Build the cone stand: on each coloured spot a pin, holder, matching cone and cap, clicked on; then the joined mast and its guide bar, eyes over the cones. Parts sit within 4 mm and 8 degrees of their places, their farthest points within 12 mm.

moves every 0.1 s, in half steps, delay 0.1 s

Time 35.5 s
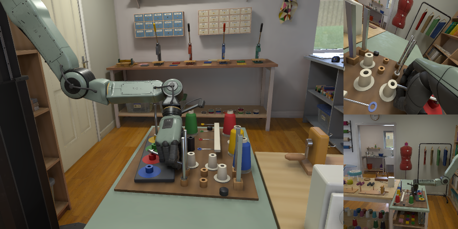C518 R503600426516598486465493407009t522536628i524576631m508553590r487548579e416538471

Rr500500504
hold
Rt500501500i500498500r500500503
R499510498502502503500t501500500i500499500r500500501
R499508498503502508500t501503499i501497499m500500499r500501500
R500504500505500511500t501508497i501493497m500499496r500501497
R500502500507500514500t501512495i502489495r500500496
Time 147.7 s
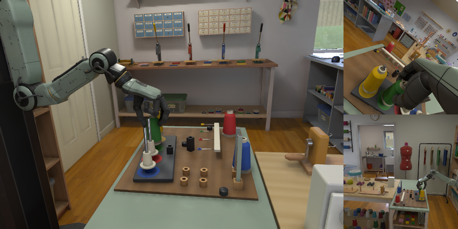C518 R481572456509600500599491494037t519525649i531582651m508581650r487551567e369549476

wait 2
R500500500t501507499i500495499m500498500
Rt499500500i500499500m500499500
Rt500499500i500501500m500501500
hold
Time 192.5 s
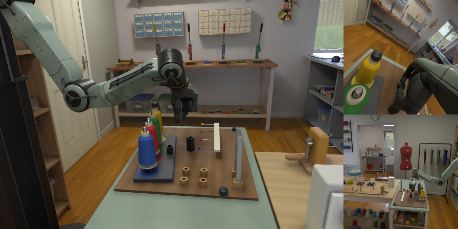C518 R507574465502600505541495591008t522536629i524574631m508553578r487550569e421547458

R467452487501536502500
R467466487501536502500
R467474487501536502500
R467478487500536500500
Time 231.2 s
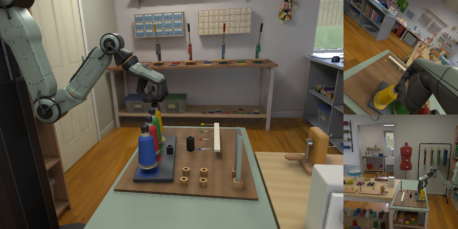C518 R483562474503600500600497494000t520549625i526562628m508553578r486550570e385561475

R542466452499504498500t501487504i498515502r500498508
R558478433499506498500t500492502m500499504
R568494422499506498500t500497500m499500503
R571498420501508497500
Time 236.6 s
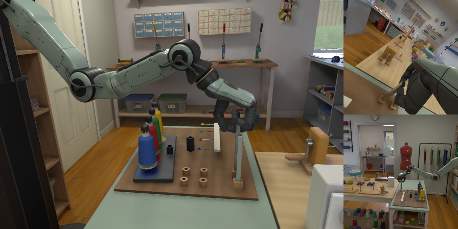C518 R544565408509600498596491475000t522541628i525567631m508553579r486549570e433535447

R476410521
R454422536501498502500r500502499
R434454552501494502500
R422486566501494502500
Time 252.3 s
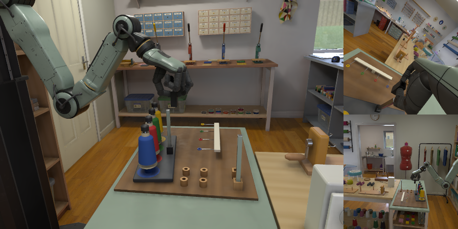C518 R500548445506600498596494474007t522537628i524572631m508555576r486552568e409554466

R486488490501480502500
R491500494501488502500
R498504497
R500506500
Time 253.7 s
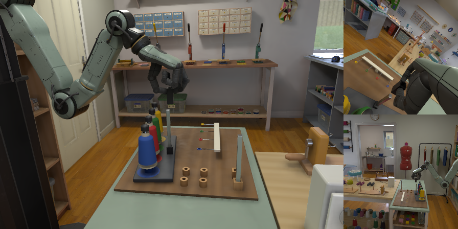C518 R498546443506600499599494486007t522537628i524572631m508555576r486552568e409553462

R488516501
R488520501500502500500
R493518500
R496514501
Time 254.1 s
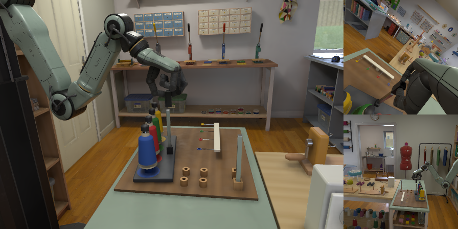C518 R496549443505600499599494486007t522537628i524572631m508555576r486552568e406555463

R497510499
R500508500
R500510500
R500508500
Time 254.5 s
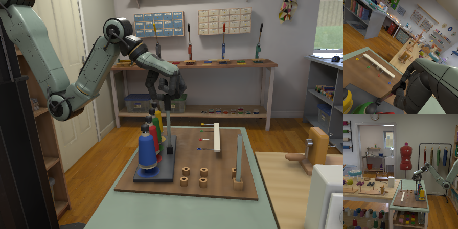C518 R496551443505600499599494485007t522537628i524572631m508555576r486552568e404556464

R500506500
hold
hold
hold
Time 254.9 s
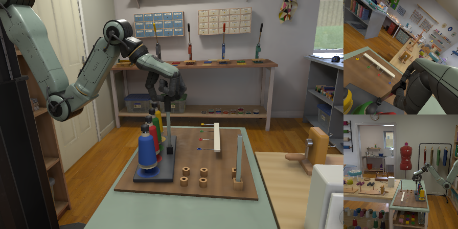C518 R496552443506600499599494485007t522537628i524572630m508555576r486552568e403556464

R500506500t501510496i502489494m500499501
Rt501515494i503485492
R500508500
Rt501516493i503484491m500500499
R500508500
R500510500
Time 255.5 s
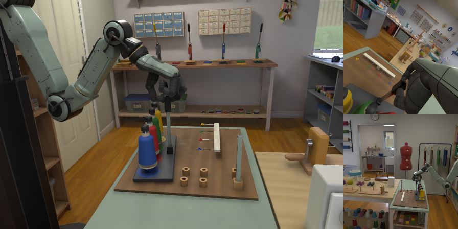C518 R496552443506600499599494485006t522537628i524572630m508554577r486552568e403556464

R500514500500498500500
R500516500
R500514500
R500512500499500503500
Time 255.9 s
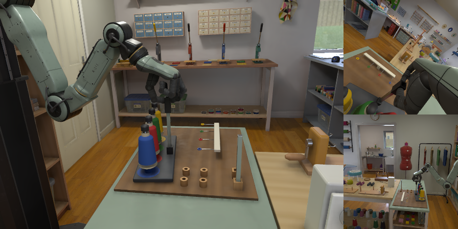C518 R496553443506600499599494486006t522538628i524572630m508554576r486552568e402556464

hold
hold
R500506500t501512496i502488494
R500502500t501504498i501496498
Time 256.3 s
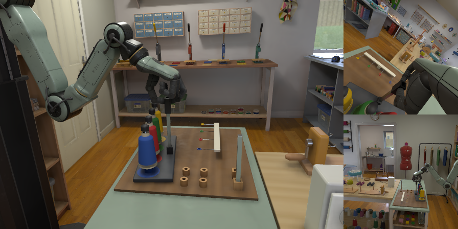C518 R496554443506600499599494486006t522538628i524572630m508554576r486552568e402556464

Rt500499500i500501500
hold
Rt500499500i500501500
Rt500498500i500501500
Rt500496501i500503500
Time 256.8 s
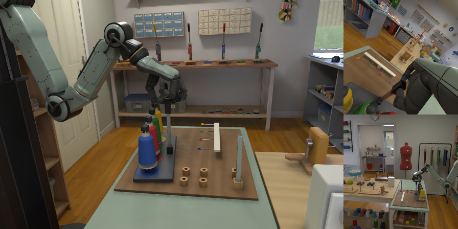C518 R496554443505600499599495486008t522536628i524574630m508554576r486552568e402556464

R500498500t500494502i499504500
R500488500t500497500i499504500m500500501r500500501
R500476500t500500499i499503500m500499506r500498505
R498470501t500502499m500498509r500497508
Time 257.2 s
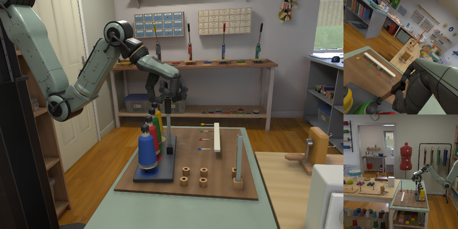C518 R496552443505600499599495486016t522531629i523578630m508554576r486552568e403556464

R500468500i500501500m500498509r500497508
R500478500m500500507r500499506
R500488500m500501505r500500504
Rr500500503
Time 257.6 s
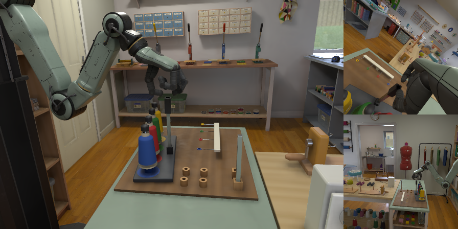C518 R495547443505600499599495486013t522533628i523580631m508552587r486548577e407554463

hold
Rm500500501
hold
Rt500501501i500498500
R500502500501500502500t500505500i500495500
R500504500502500506500
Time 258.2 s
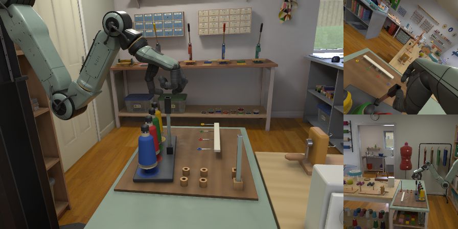C518 R495546443505600499599495486013t522534629i523579631m508552589r486548580e407554462

Rt500504500i500495500
R502502499i500495500
R500502500501500502500i500495500
Rt500501500i501495500
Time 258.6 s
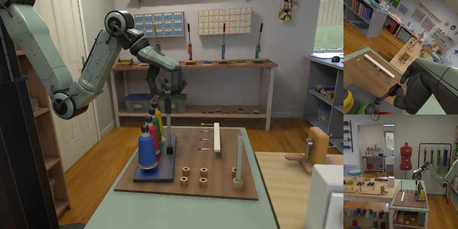C518 R496547443502600500599498486005t522538629i524573631m508552589r486548580e409554462

Rt500502500i501495500
Rt500503500i500495500
Rt500504500i500495500
Rt500504500i500495500
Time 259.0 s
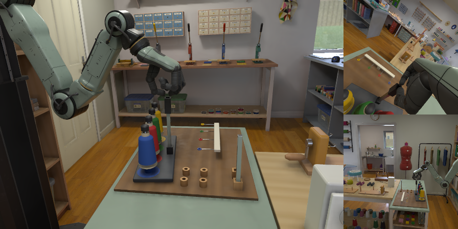C518 R495547443502600500599498486000t522541629i525567631m508552589r486548580e409554462

Rt500505500
Rt500504500
Rt500505500
Rt500505500
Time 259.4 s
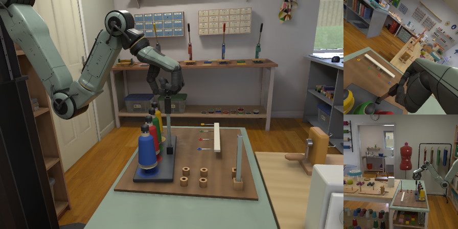C518 R495547443502600500599498486000t522546629i525563631m508552589r486548580e409554462

Rt500500499i500499499
R500506500t501502498i501497498m500500498r500500498
R500514500m500500496r500500497
R500518500r500500496
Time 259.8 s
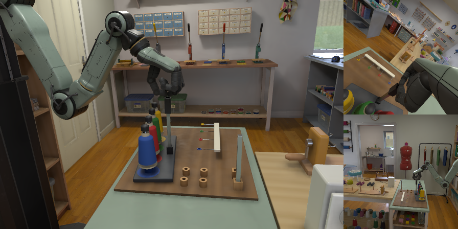C518 R495548443502600500599498486000t522547628i525563631m508552588r486548579e409554462

R500518500t500502499m500500496r500500497
R500524500t501507497i501493497r500501497
R500528500t502513494i502488494m500500497r500501497
R500528500t502515492i502486492m500500496r500501497
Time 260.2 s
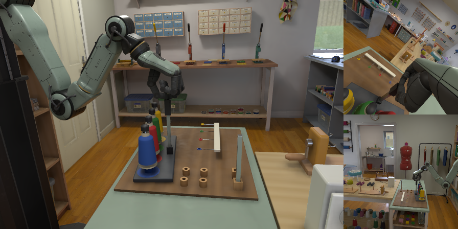C518 R496551443502600500599498486000t522548628i526561629m508552584r486549574e407555463

R500528500r500501497
R500528500m500500496r500501497
R497532499m500500496r500501497
R500538500r500501497
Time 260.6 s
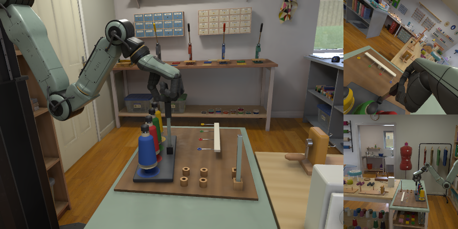C518 R495553443503600500599497486000t522548627i526561628m508553579r486550571e405555463

R502540499m500501498
Rr500501498
R500540500m500501499
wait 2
R500522500t502512495i501490495m500500501r500500501
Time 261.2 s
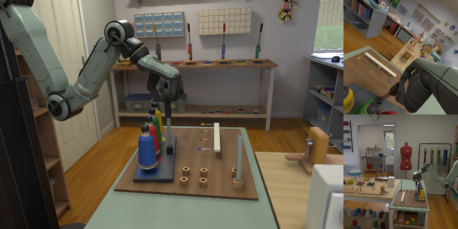C518 R495553443504600500599496486000t522548626i527561628m508554576r486552567e404556463

R503502498t501502499i500501500m500499506r500498505
R516474484t500490503i498513502m500499510r500497509
R531452467499502498500t500486502i498515502m500501509r500500508
R548466446498504497500i497514502m500500507r500499507
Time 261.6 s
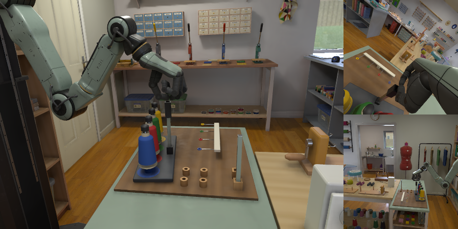C518 R498549441502600500599498486000t522544628i526568629m508552583r486549574e407554462

R564498427498504497500m500500505r500499505
R573516419501506497500m500499503
R575520419499506496500
R575520419498506494500i500501500
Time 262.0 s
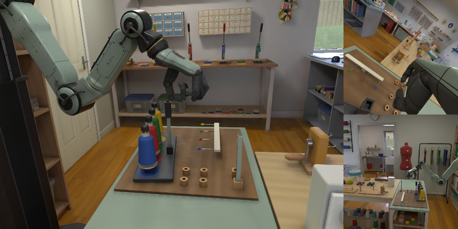C518 R512549426503600500598497483012t522534629i523578631m508553589r486548580e418548454

R573518419497506495500
R571518420497506495500
R571518420498506494500
R570518425498506494500
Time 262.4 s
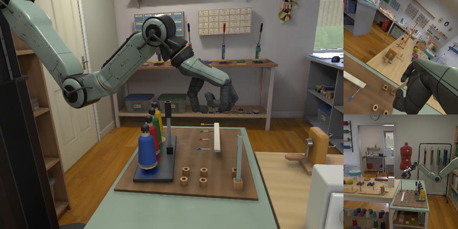C518 R529553409505600499598495479013t522534629i523579631m508553589r486548580e427540446

R563518433497506495500
R544520451497504495500
R526520470
R513516487498502497500
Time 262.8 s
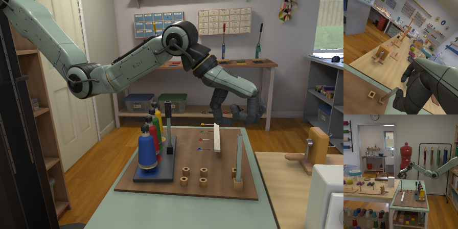C518 R541558396507600499597493476013t522534629i523579631m508553589r486548580e435531440

R505512497
hold
hold
hold
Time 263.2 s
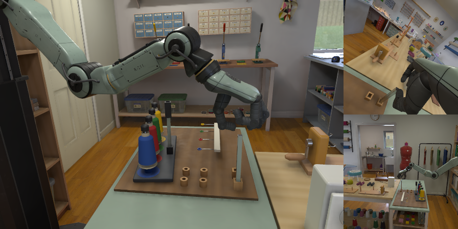C518 R542560395508600498596492475013t522534629i523579631m508553589r486548580e435530439

R497516499
R497532499
R498540501
R500536500
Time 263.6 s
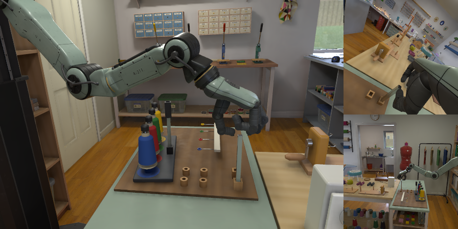C518 R542564395508600498597491475013t522534629i523579631m508553589r486548580e434531440

R500528500
R500516500
hold
hold
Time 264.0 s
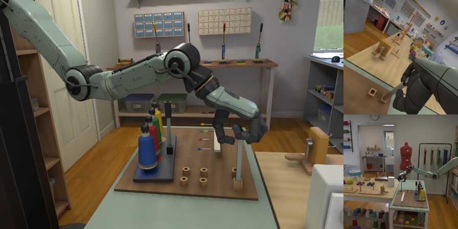C518 R542569395508600498596491475013t522534629i523579631m508553589r486548580e433532440

hold
Rt500504500i500496500
Rt500505500i500495500
Ri500495500
Ri501495500
Rt500501500i501495500
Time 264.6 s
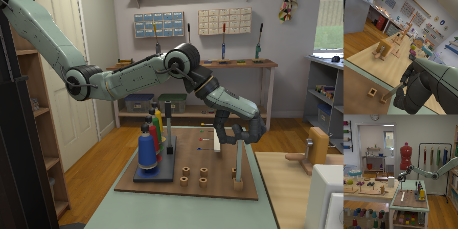C518 R542569395508600498596491475006t522538629i524574631m508552589r486548580e433532440

Rt500501500i501495500
Rt500502500i500495500
Rt500503500i500495500
Rt500500499i500499500
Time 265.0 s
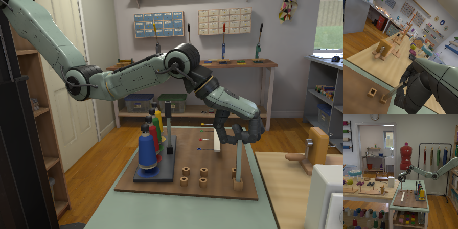C518 R542569395508600498596491475002t522540629i525569631m508552589r486548580e433532440

Rt500502498i500498498m500500499r500500499
Rt501505497i501496497m500500496r500500496
Rt501507497i501494496
Ri501495497m500500496r500500496
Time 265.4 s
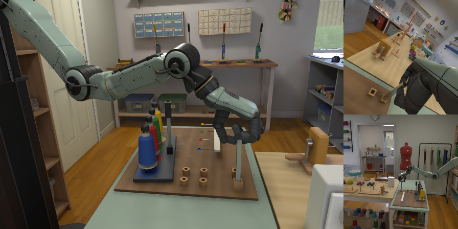C518 R542569395508600498596491475001t522540628i525567630m508553588r486548579e433532440

Ri501494497m500500496r500500497
Rm500500496r500500497
Rm500500496r500501497
Rm500500496r500501497
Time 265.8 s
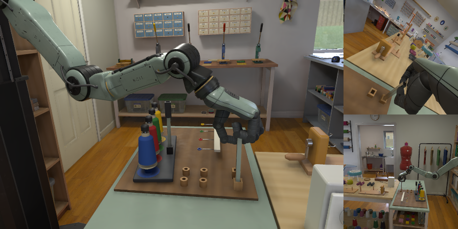C518 R542569395508600498596491475000t522541628i525567630m508553583r486548574e433532440

R500496500
R498484501m500500497r500501497e498486501
R500468500m500501497r500501497e498470501
R500456500e500460500
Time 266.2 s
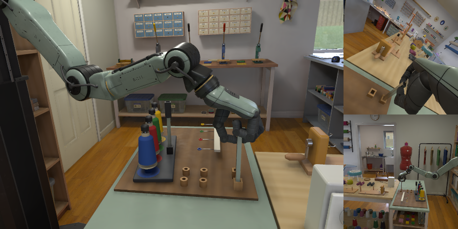C518 R542568395508600498596491475000t522541628i525567630m508553579r486550571e433531440

R498450501m500501498r500501498e502458499
R500452500e500458500
R500458500e500460500
R500460500e500462500
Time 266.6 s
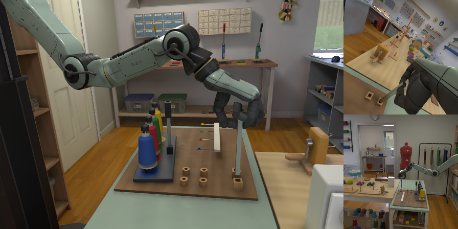C518 R542557395508600498596491475001t522541628i525567630m508554576r486551568e433522440

R500462500e500462500
R500464500e498462501
R500462500e498460501
R500466500e498462501
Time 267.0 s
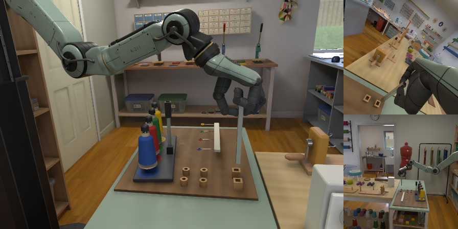C518 R542549395508600498596491475001t522541628i525567630m508554576r486551568e433514440

R500478500e497468502
hold
hold
hold
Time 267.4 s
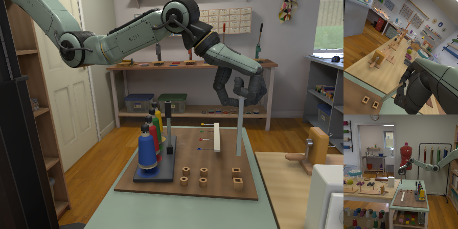C518 R542544395508600498596491475001t522541628i525567630m508554576r486551568e433507440

R500496500
hold
R496494505
R487488513
